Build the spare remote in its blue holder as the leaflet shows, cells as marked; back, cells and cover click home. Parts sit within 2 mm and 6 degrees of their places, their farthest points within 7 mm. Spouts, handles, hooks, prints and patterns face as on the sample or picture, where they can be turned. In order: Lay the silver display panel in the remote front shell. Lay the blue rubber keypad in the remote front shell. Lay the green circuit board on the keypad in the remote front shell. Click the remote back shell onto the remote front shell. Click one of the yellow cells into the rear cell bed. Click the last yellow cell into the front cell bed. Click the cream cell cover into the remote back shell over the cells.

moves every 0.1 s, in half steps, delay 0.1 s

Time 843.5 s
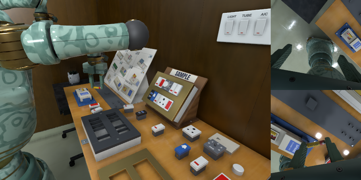C523 R446574424501600499597499477044e495507373 L374525460499600500587501450110e302471469

R450502527500538503500
R449502529500538500500
R449504529500538500500
R448506526502538501500
R449508525502538501500
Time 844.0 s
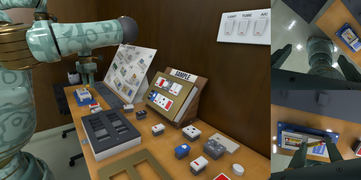C523 R431575433500600499580500440044e487504388 L373525460499600500587501450110e302471469

R450510527502538501500
R451512526502538501500
R456514522500534500500
R464516518500528500500
R476514512502518501500
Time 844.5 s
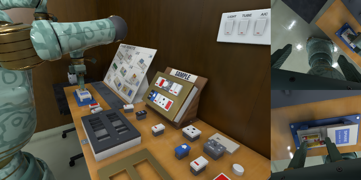C523 R420578439500600499558500418044e477502400 L373525460499600500587501450110e302471469

R488512506502508501500
hold
R500500500500502500500
hold
hold
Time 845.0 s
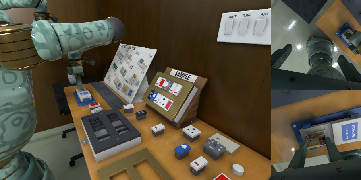C523 R416580441499600500550500413044e474503403 L373525460499600500587501450110e302471469

R500502497
R501506498
R502508497498498499500
R502510497
R501510498
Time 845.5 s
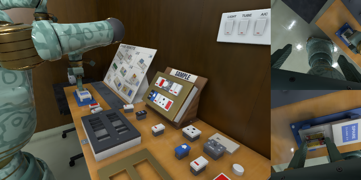C523 R417582441500600499550499414044e474504403 L373525460499600500587501450110e302471469

R500506500500500500510
R500502500500500500506
hold
hold
hold
hold
